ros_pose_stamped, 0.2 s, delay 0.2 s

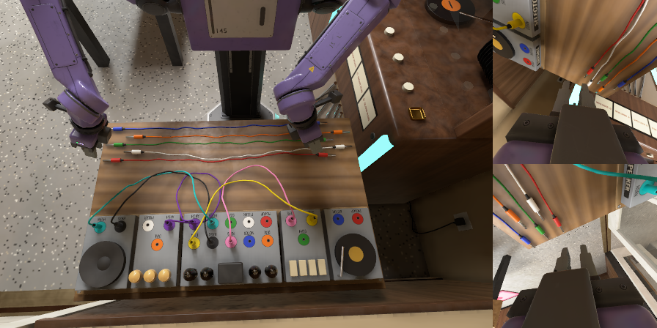R 481 -422 146, 9 -38 -92, 97 -16 16, 22. L 489 199 162, 14 44 -89, -96 -16 -23, 22. Base. Camera 798 -12 802, -37 2 -93, 3 100 2
right_pose: {position: {x: 0.4807, y: -0.4223, z: 0.1464}, orientation: {x: 0.756, y: 0.624, z: -0.087, w: 0.180}}
right_gripper: {position: 0.0221}
left_pose: {position: {x: 0.4887, y: 0.1990, z: 0.1622}, orientation: {x: -0.756, y: 0.610, z: 0.085, w: 0.220}}
left_gripper: {position: 0.0218}
base: {forward: 0.0000, left: 0.0000, turn_left: 0.000}

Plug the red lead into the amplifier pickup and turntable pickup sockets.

right_pose: {position: {x: 0.4563, y: -0.4165, z: 0.0619}, orientation: {x: 0.652, y: 0.656, z: -0.268, w: 0.271}}
left_pose: {position: {x: 0.4508, y: 0.2633, z: 0.0681}, orientation: {x: -0.657, y: 0.651, z: 0.270, w: 0.268}}
